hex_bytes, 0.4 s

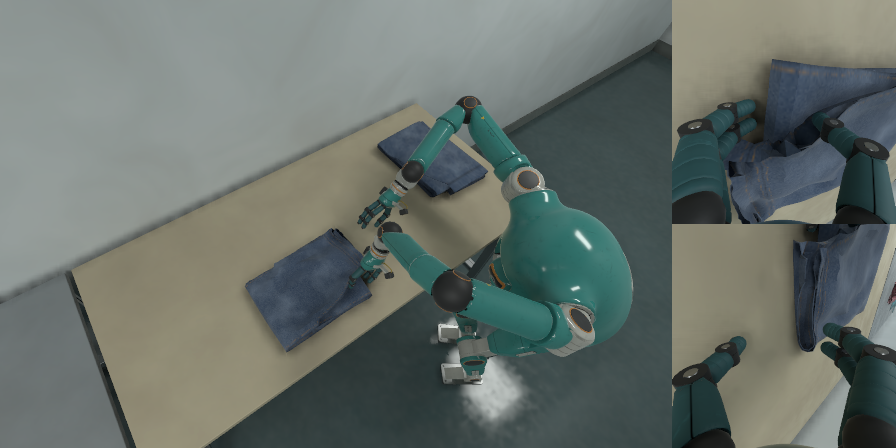R 154 1129 762, -55 73 -40, -60 -68 -42, 85, tips 0 -52 145, 12 50 146, -12 50 146. L 113 1165 553, -31 93 -22, -75 -38 -54, 63, tips 0 41 145, 12 -39 147, -12 -39 147. Base. Camera 1195, 2 83 56, 100 -3 0

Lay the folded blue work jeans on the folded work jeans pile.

80080080080080080053480080080080080080080080080080483A83C7BC80C806A078007AF8008008557FF8008537FF800800800
